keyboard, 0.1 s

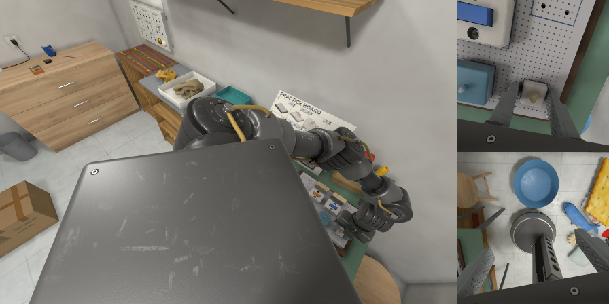R 325 277 -423, -1 100 0, -50 0 -87, 110. L 463 769 178, 0 100 1, 70 0 -71, 39. Base. Head 80 52. Camera 822, 0 79 61, 100 0 0

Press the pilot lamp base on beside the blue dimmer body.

L> z5
